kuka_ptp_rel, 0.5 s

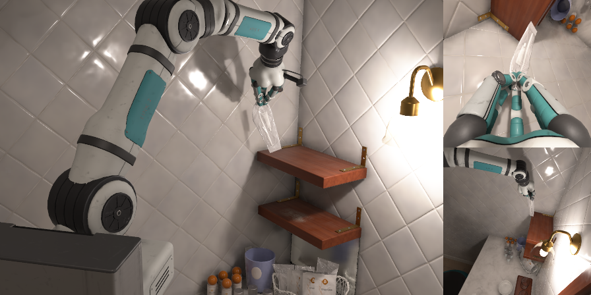R joints 24 28 70 30 56 -147, 764 -193 1494, 58 20 -79, -37 93 -4, 6, tips 0 -9 147, 7 -3 150, 9 7 152, -8 9 152, -13 0 152. Torso joints 957. Camera -664 -382 1750, 94 21 -27, 22 -98 1

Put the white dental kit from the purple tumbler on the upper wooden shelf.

PTP_REL {A1 5.26, A2 7.93, A3 -6.34, A4 0.45, A5 3.39, A6 -7.83}
GRIP(12.9)
